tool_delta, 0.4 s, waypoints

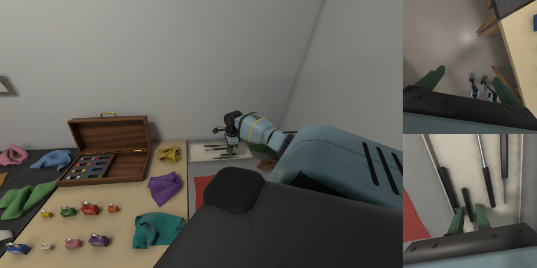R 155 555 633, 0 100 -2, -8 2 100, 26. L -533 470 -44, 0 100 0, 58 0 81, 110. Base. Head -54 34. Camera 1401, 0 57 82, 100 0 0

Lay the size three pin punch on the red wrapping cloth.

R500500511500500500500 L500500500 B500500500 E500500
